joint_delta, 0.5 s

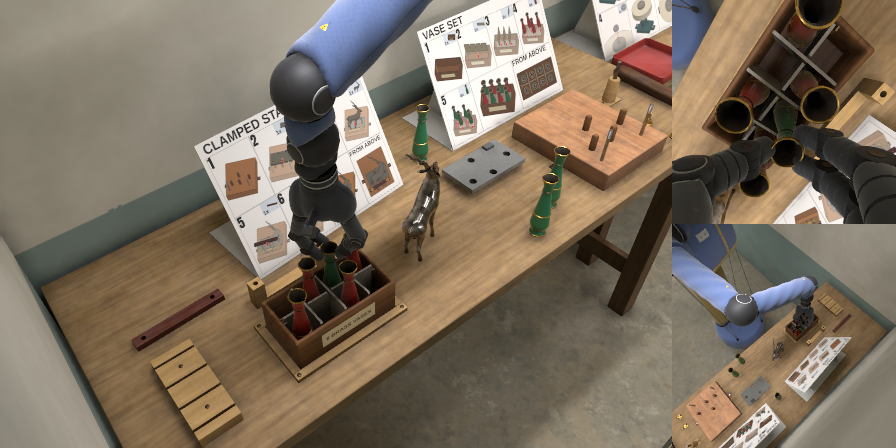R joints 95 15 -120 95 -68 -2 153, 756 -36 960, 4 -12 -99, 96 29 1, 16, tips 0 -20 177, 15 18 178, -15 18 178. Torso joints 888. Base. Camera 280 539 1748, 45 -56 -70, -81 -58 -5

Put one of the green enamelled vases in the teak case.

R503509506508504502499485t500506498i500494498m500494498 B500500500
